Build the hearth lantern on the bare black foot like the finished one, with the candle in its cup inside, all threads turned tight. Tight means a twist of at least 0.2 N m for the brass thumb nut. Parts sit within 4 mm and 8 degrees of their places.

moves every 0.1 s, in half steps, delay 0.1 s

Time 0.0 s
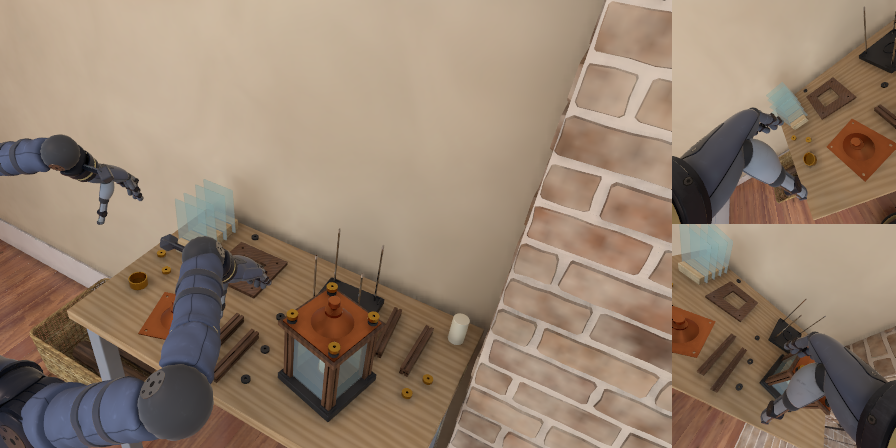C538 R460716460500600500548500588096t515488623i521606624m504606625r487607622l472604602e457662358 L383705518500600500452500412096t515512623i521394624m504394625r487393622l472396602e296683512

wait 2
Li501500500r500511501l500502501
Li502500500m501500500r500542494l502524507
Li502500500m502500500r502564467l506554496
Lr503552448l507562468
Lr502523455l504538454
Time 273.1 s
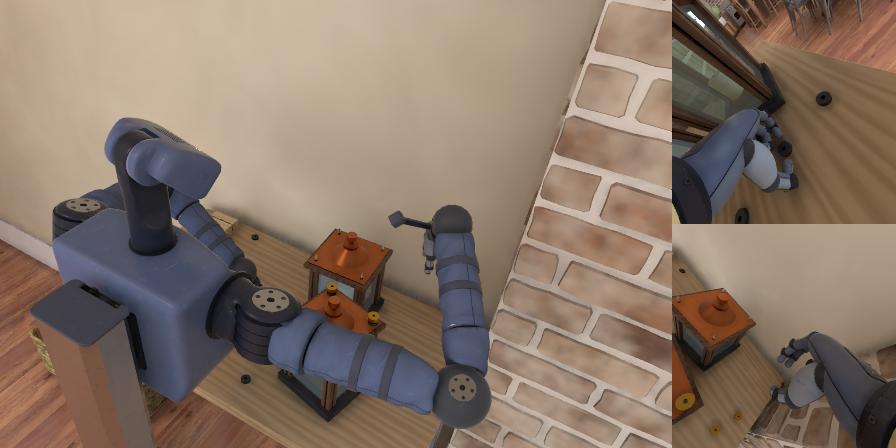C538 R563700480501600505519495598038t515521624i524573626m506574626r490540566l479539559e558680379 L472791487500600500427500569023t517479607i516427608m506456574r490460566l479461560e399704545

hold
hold
Lt501495500i501504501
hold
Li500505501
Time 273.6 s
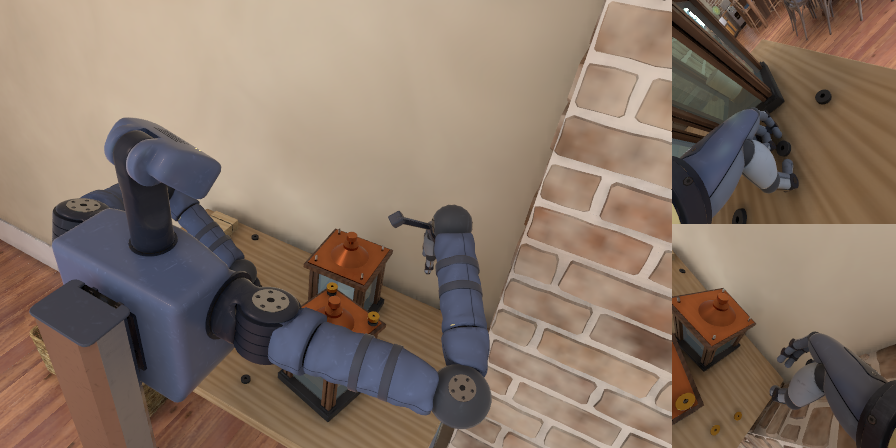C538 R563700480501600505519494598038t515521624i524573626m506574626r490540566l479539559e558680378 L472792487500600500427500569020t517477607i517429607m506456574r490460566l479461560e399705544

Li500505501
Lt500498500i500505500
Li501505500
Lt500497500i501505500
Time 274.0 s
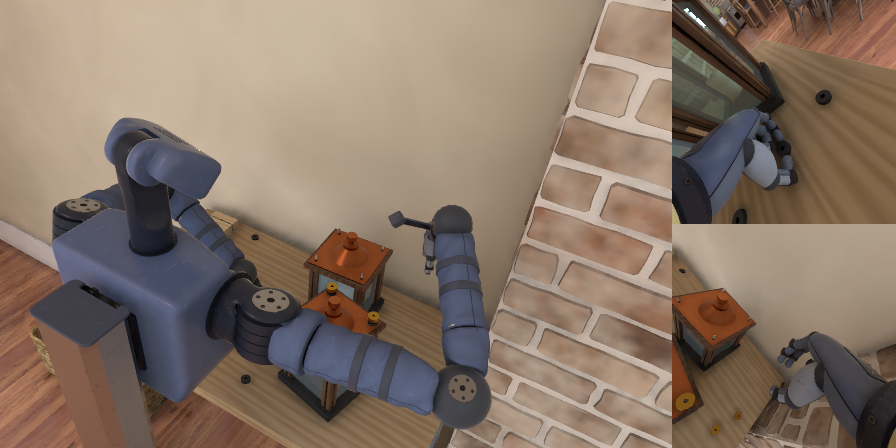C538 R563700480501600505519494598038t515521624i524573626m506574626r490540566l479539559e558680378 L472792487500600500427500569014t518474607i517434608m506456574r490460566l479461560e399705544

Lt500497500i500505501
Lt500500499i500501500
Lt500498499i500502499m500500498r500500498l500500498
Lt500496498i501503498m500500497r500500497l501500497
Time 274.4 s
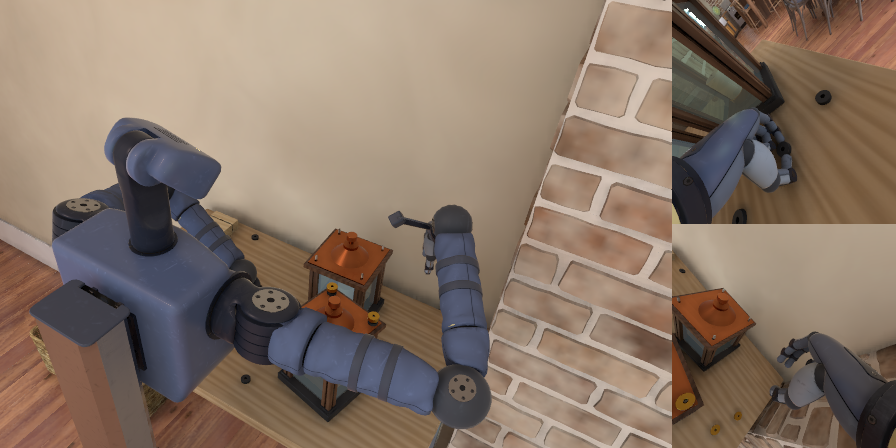C538 R563700480501600505519494598038t515521624i524573626m506574626r490540566l479539559e558680378 L472792487500600500427500569011t517473607i518437608m506456574r490460566l479461560e399705544

Lm500500497
L499496502t500496499i501505499m500500497r500500497l501499497
L498486499m500500497r500500497
L498470499t500497499m500500497l500500498
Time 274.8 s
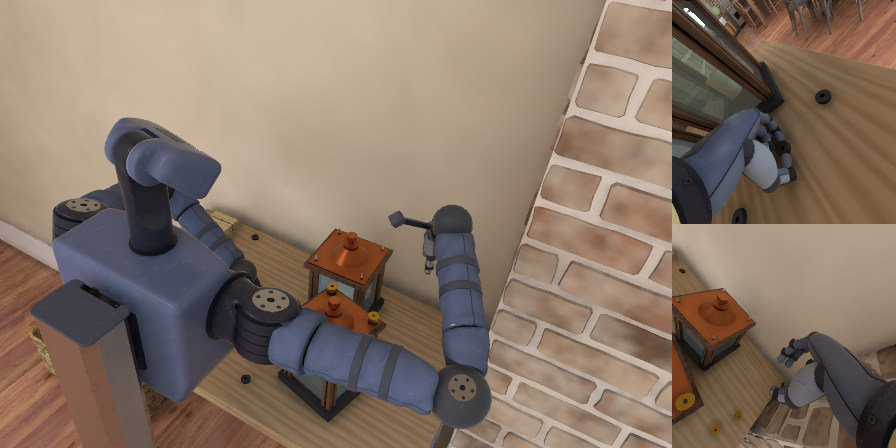C538 R563700480501600505519495598038t515521624i524573626m506574626r490540566l479539559e558680379 L472791487500600500427500569010t517471606i518437608m506456570r490460562l479461556e399704545

L500456500t500499499i500503498m500500497r500500497l500500498e501466508
L500454500r500499498l500499498e501464508
L500464500499502502500l500499499e498476506
L500478500r500499500e498488503
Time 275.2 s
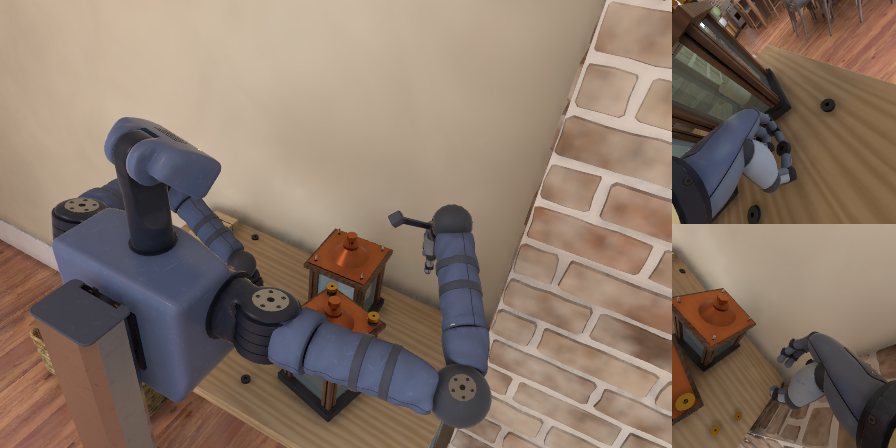C538 R563700480501600505519494598038t515521624i524573626m506574626r490540566l479539559e558680378 L472783487500600500427500569010t518471606i518436608m506456567r490459559l479460554e398698546

L500490500500500500500e499494502
Le500498500
Lm500500501r500500501l500500501
hold
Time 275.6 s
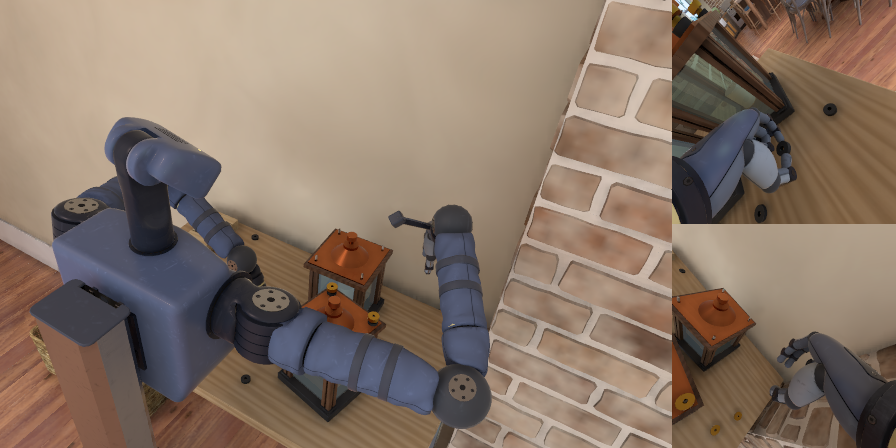C538 R563700480501600505519494598038t515521624i524573626m506574626r490540566l479539559e558680378 L472781487500600500428500569010t518471606i518436608m506456567r490459559l479459554e398697547

Ll501501500
hold
hold
Ll501501500
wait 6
L500488500
L499474502
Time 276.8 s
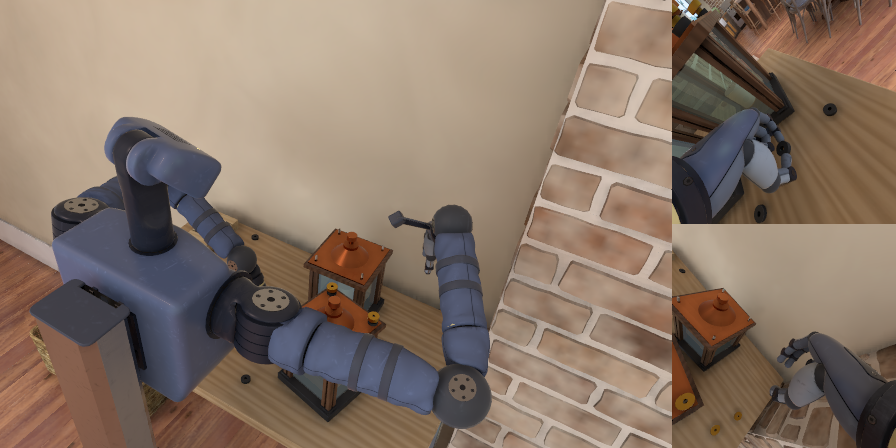C538 R563700480501600505519495598038t515521624i524573626m506574626r490540566l479539559e558680378 L472781487500600500428500569010t518471606i518436608m506456568r491459560l480461554e398697547

L502452504
L507434510500498500500
L516420522500496500500
L525412533500494500500e496440505
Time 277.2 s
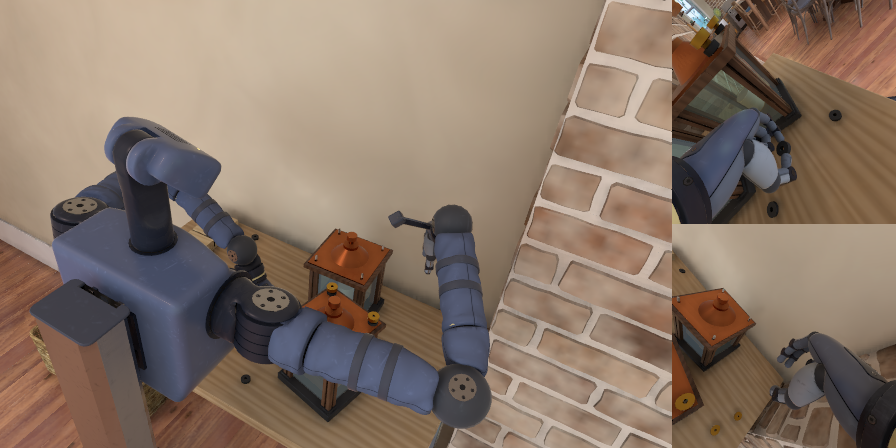C538 R563700480501600505519495598038t515521624i524573626m506574626r490540566l479539559e558680378 L473769489500600500427500568010t518471606i518436608m506456568r491459560l480461554e396688548

L532414544500492500500e494442505
L538416550500492500500
L538416553500492500500
L538416553500492500500
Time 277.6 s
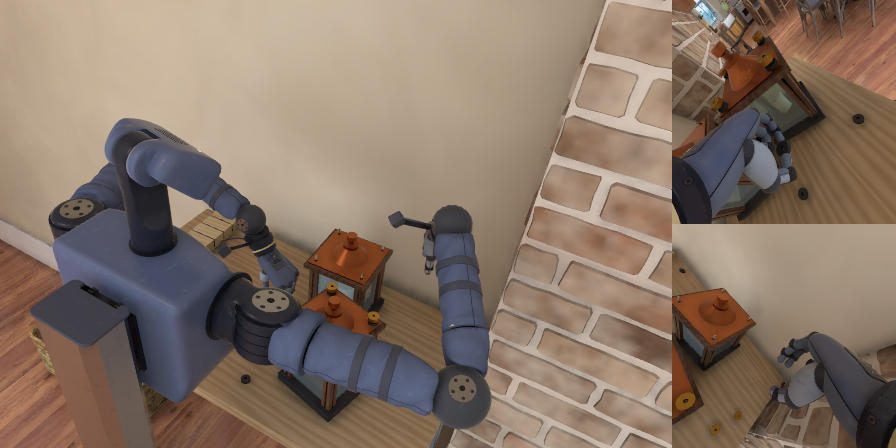C538 R563700480501600505519495598038t515521624i524573626m506574626r490540566l479539559e558680379 L481750499500600500423500564010t518471606i518436608m506456568r491459560l480461554e395678549

L538418553500492500500e501468498
L538418553500492500500e508464496
L541422555501490498500
L543428557501490498500
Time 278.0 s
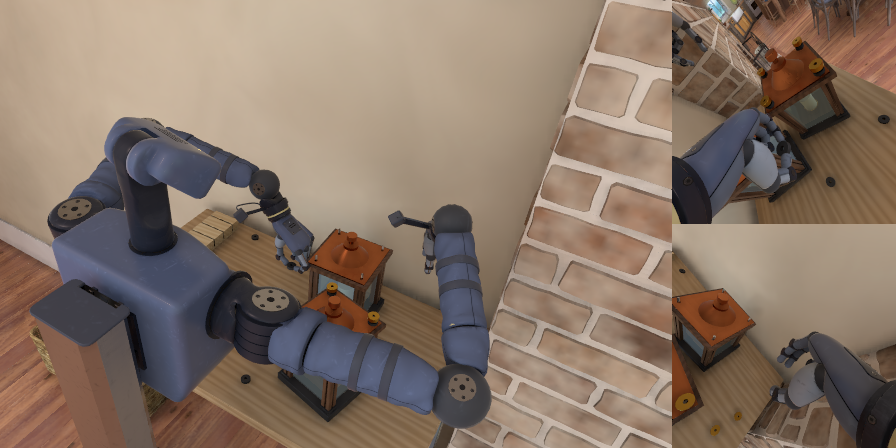C538 R563700480501600505519494598038t515521624i524573626m506574626r490540566l479539559e558680379 L488734509500600500420500560010t518471606i518436608m506456568r491459560l480461554e395672548

L546444562500492500500
L550462570500492500500e535494493
L557482577501490498500e543502492
L561492582501490498500e553510489
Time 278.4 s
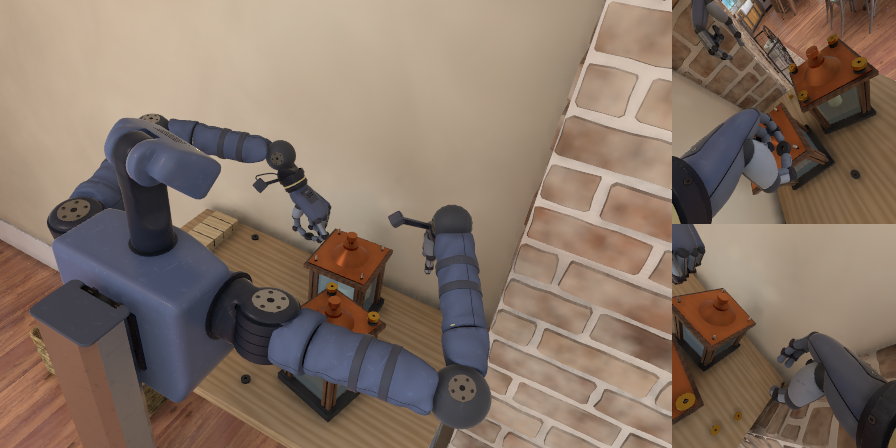C538 R563700480501600505519494598038t515521624i524573626m506574626r490540566l479539559e558680378 L500721525501600500416500554010t518471606i518436608m506456568r491459560l480461554e403670547

L561502582503492500500e561516485
L557506577503492500500e560520482
L547518564501492498500e555520483
L536534549
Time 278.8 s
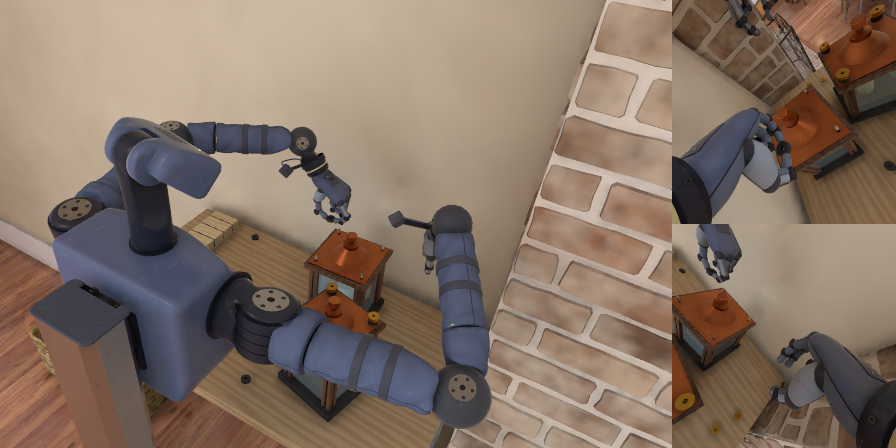C538 R563700480501600505519495598038t515521624i524573626m506574626r490540566l479539559e558680378 L513721542501600501412500548010t518471606i518436608m506456568r491459560l479461554e416674543

L520546530
L508548513503498500500
L501538506
L499524502
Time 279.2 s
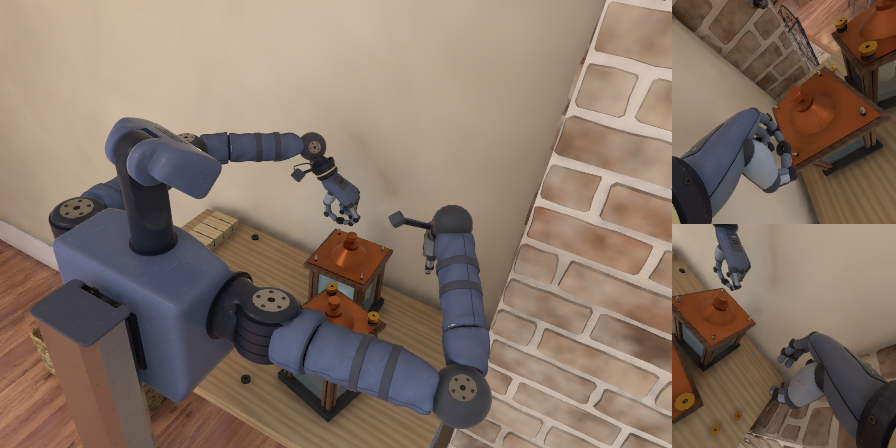C538 R563700480501600505519495598038t515521624i524573626m506574626r490540566l479539559e558680378 L517731547501600501411500547010t518471606i518436608m506456568r491459560l479461554e420680541

L498510499
hold
L500500500
hold
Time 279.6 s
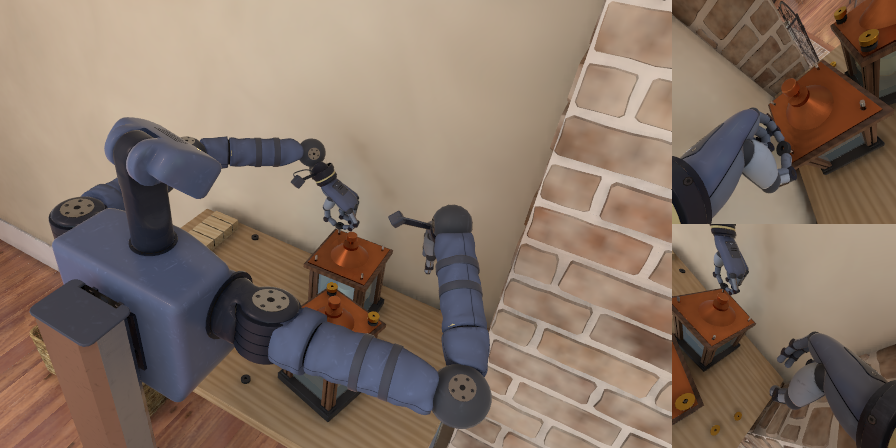C538 R563700480501600505519495598038t515521624i524573626m506574626r490540566l479539559e558680378 L517733547501600502411500546010t518471606i518436608m506456568r491459560l479461554e420681541

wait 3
L498502499
hold
L500504500
hold
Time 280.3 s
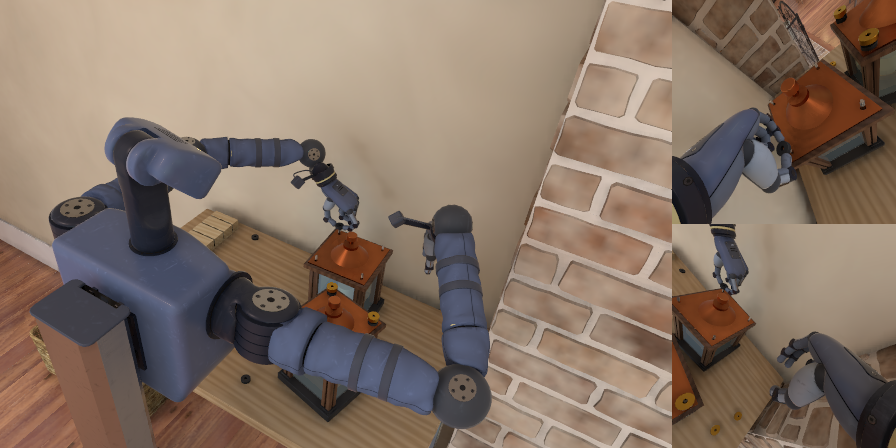C538 R563700480501600505519495598038t515521624i524573626m506574626r490540566l479539559e558680378 L517734547501600502411500546010t518471606i518436608m506456568r491459560l479461554e420681541

L500504500
L498506499
L498508499
L500512500
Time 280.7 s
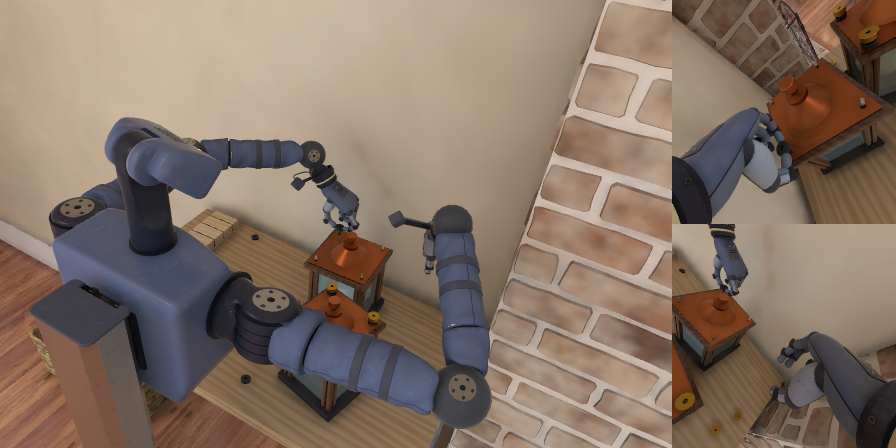C538 R563700480501600505519495598038t515521624i524573626m506574626r490540566l479539559e558680378 L517735547501600502411500546010t518471606i518436608m506456568r491459560l479461554e420682541

L500516500
L500520500
L500516500
L500510500
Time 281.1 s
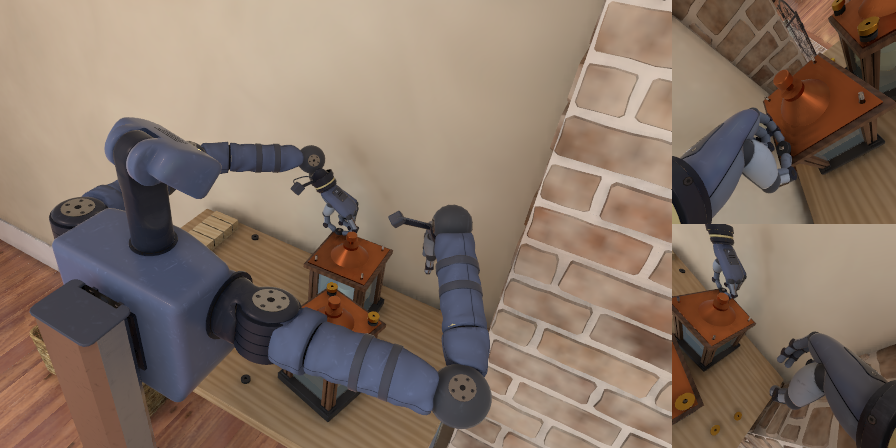C538 R563700480501600505519495598038t515521624i524573626m506574626r490540566l479539559e558680378 L517739547501600502411500546010t518471606i518436608m506456568r491459560l479461554e420683541

L500504500
hold
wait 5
Li500502500
Lt500500501i500501500
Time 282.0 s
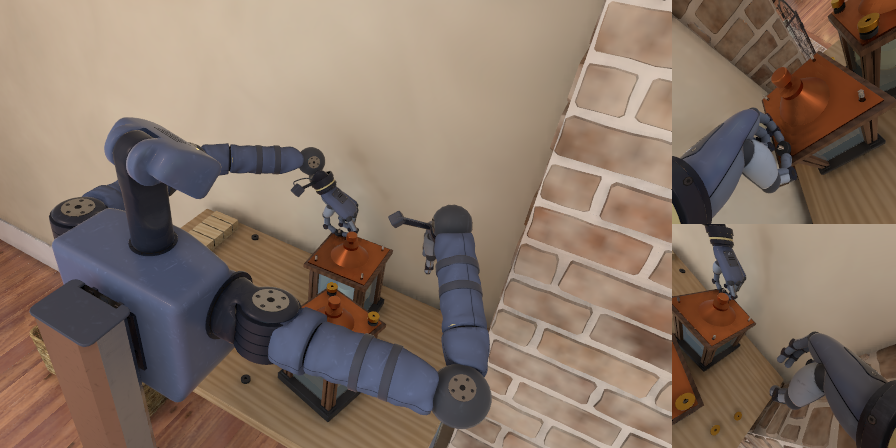C538 R563700480501600505519495598038t515521624i524573626m506574626r490540566l479539559e558680378 L517739547501600502411500546010t518471606i518436607m506456568r491459560l479461554e420684541

Lt500502500i500498500
Lt500503500i500497500
Lt500505501i500496500
Lt499508501i499491500m500500502r500500501l500500501
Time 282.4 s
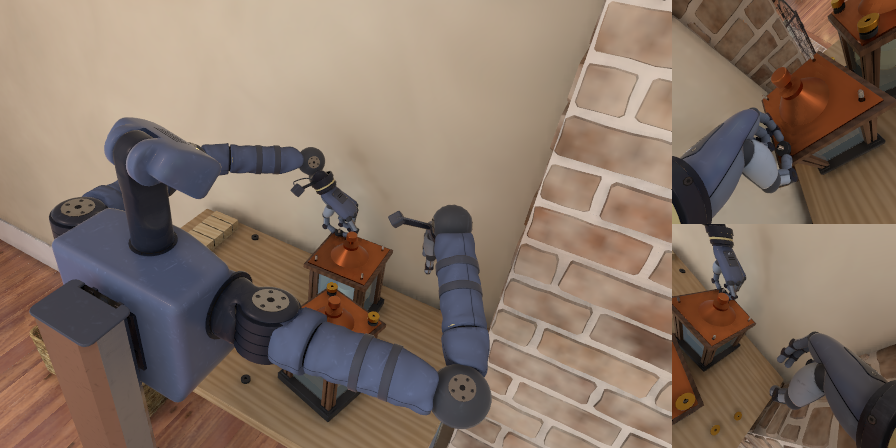C538 R563700480501600505519495598038t515521624i524573626m506574626r490540566l479539559e558680378 L517739547501600502411500546013t518473606i518435607m506456568r491459560l479461554e420684541

Lt499508501i499491500m500500504r500500502l500500502
Lt499504499i498491500m500500505r500501503
Lm500500504r500501503l500500502
Lt500499499i499496501l500500502
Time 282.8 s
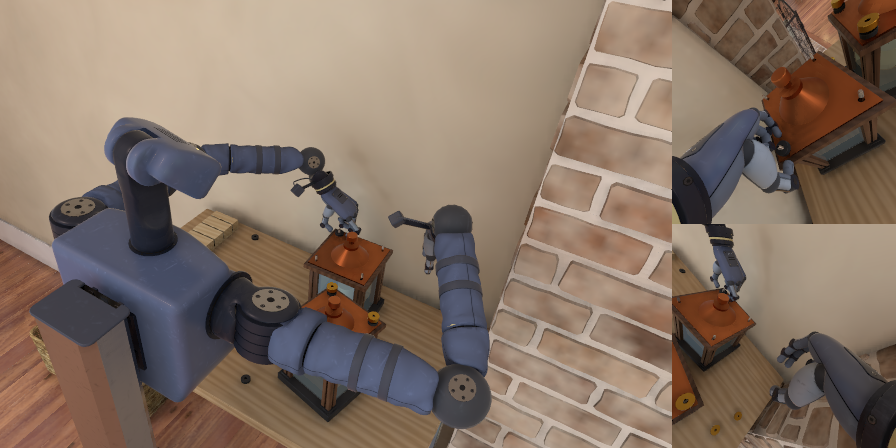C538 R563700480501600505519495598038t515521624i524573626m506574626r490540566l479539559e558680378 L517739547501600502411500546025t517481607i516425607m506456572r491460563l479461556e420684541

L500498500i499498501m500500502r499500502
L500492500m500500501l500500502
L493486502i500500501r500500502
L481478506i500503500r500500501e480480510
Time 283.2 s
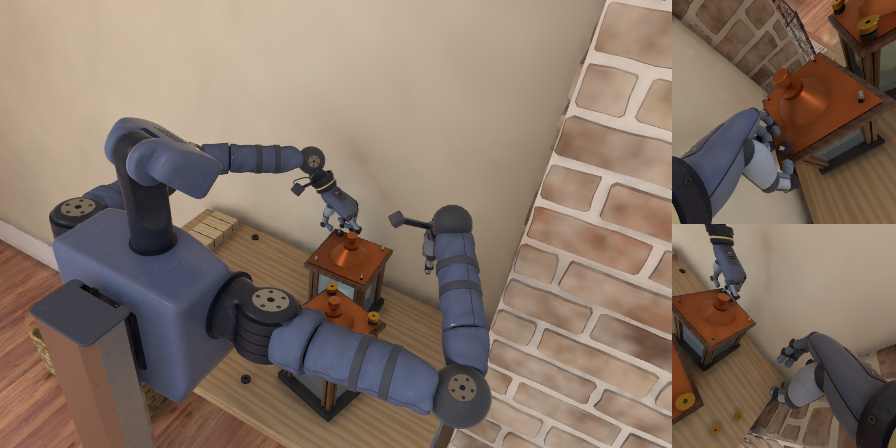C538 R563700480501600505519495598038t515521624i524573626m506574626r490540566l479539559e558680378 L516738547501600502411500546025t517480606i516423608m506456574r490460565l479461559e419684542

L461478509l500500501e464478518
L440482513i501503500e441486523
L423490510497500500500i500502500e424492526
L414496499e411492523
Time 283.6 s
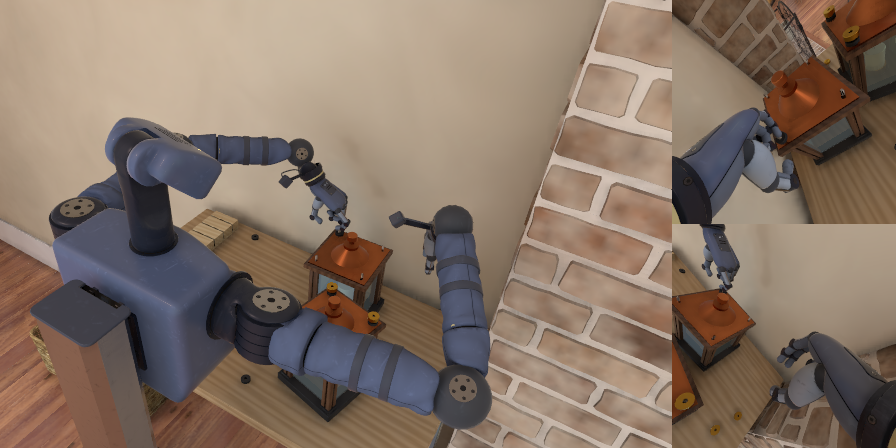C538 R563700480501600506519494598038t515521624i524573626m506574626r490540566l479539559e558680378 L505734550501600501411501546023t517480606i517426608m506456574r490460566l478461559e407680546

L414498479e411490519
L418500457e413490513
L426502443499502502500e421486506
L434510438
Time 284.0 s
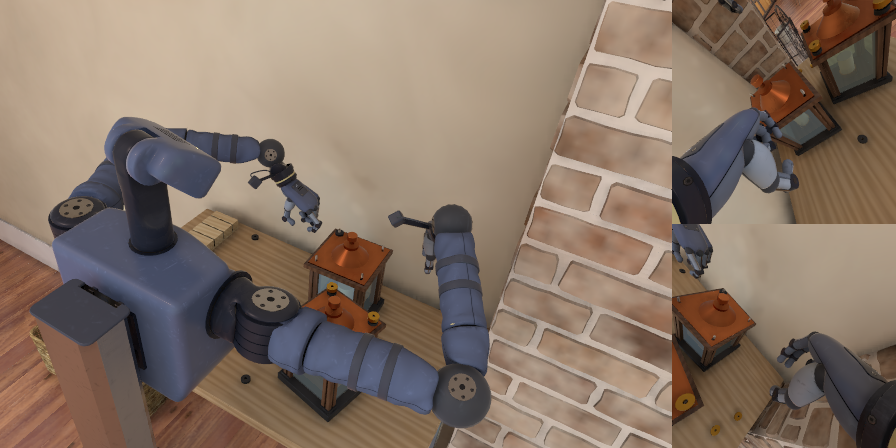C538 R563700480501600505519495598038t515521624i524573626m506574626r490540566l479539559e558680379 L487734542501600501412501547023t517480606i516427608m506456574r490460566l478461559e388677549

L446528442
L464550451
L481570459
L496586465e510532500
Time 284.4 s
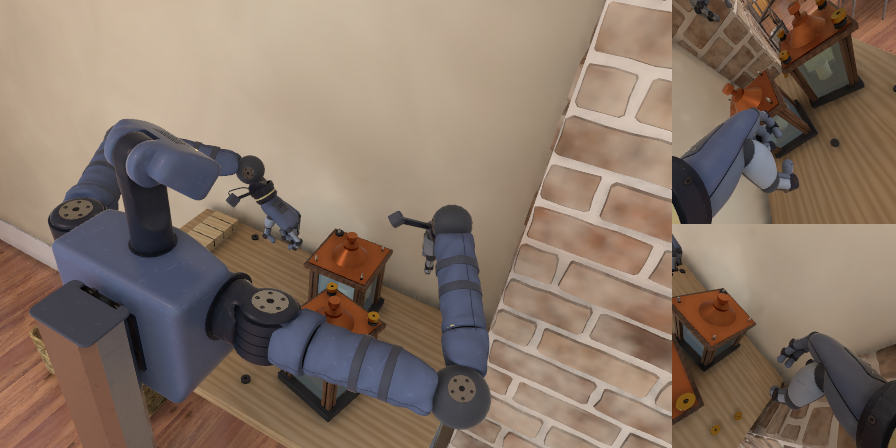C538 R563700480501600505519494598038t515521624i524573626m506574626r490540566l479539559e558681379 L478742532501600501412500547023t517480606i516427608m506456574r490460566l478461559e380679549

L503594465499500502500e520536500
L506596465e526538499
L505596466e527544497
L504594468500502500500e526548495
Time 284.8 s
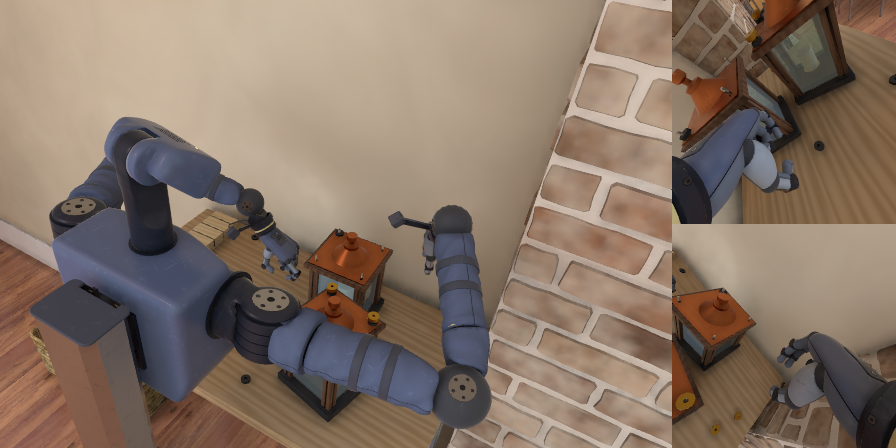C538 R563700480501600505519495598038t515521624i524573626m506574626r490540566l479539559e558680378 L479763524500600500412500547023t517480606i516427608m506456574r490460566l478461559e384687549

L503590470e526550492
L503580472e524544491
L502562477e519536491
L501540486e512524494
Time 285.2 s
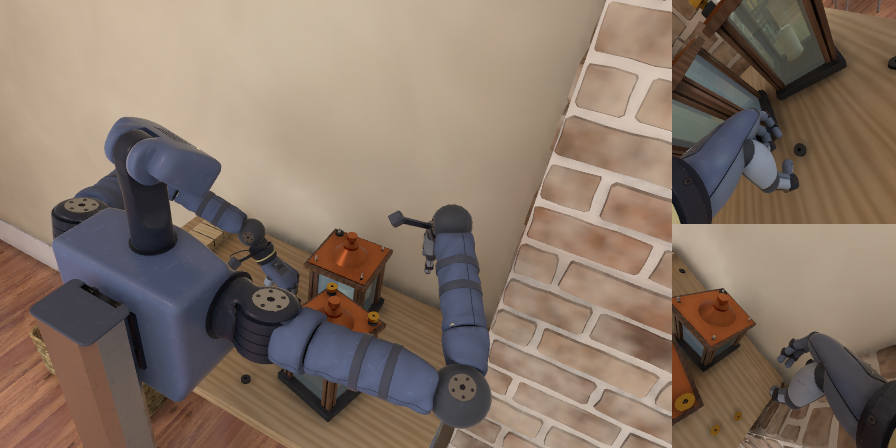C538 R563700480501600505519495598038t515521624i524573626m506574626r490540566l479539559e558680378 L479781518500600500412500548023t517480606i516427608m506456574r490460566l478461559e390697548

L500520493498500499500e507510498
L500508497e503502500
hold
hold
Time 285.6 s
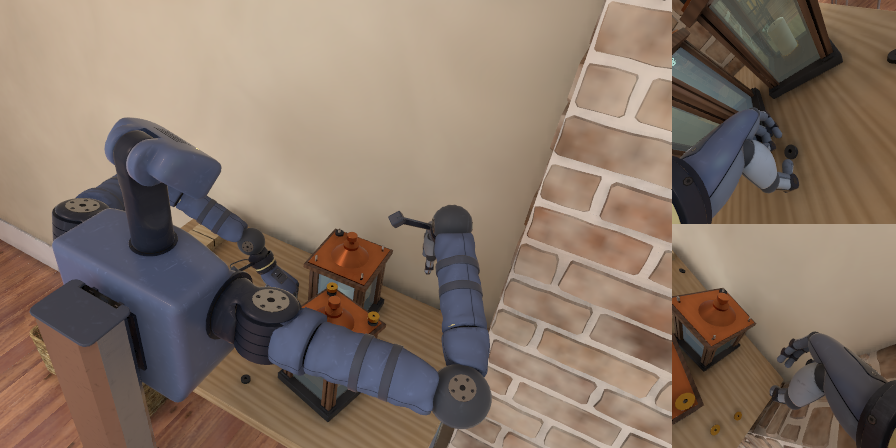C538 R563700480501600505519495598038t515521624i524573626m506574626r490540566l479539559e558680378 L480785516500600499412500548023t517480606i516427608m506456574r490460566l478461559e392700547

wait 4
L500506503
L500514503502500501500
L502522501
L501528498
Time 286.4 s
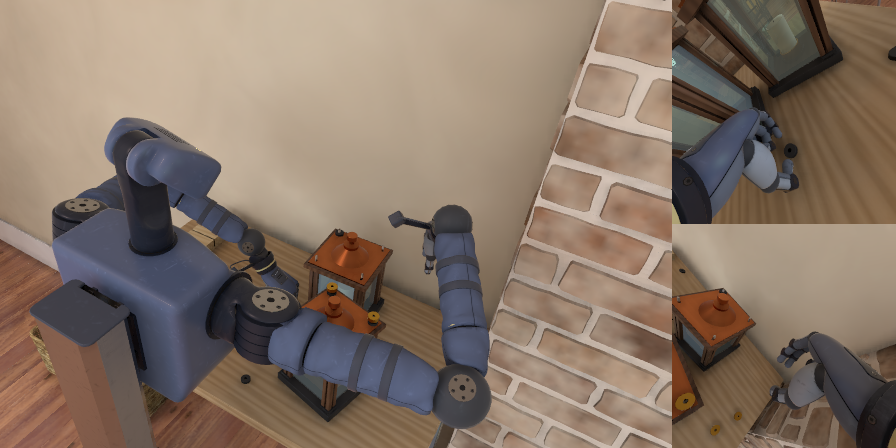C538 R563700480501600505519495598038t515521624i524573626m506574626r490540566l479539559e558680379 L480787517500600500412500548023t517480606i516427608m506456574r490460566l478461559e392701547

L500524500
L499516502
L498508499
hold
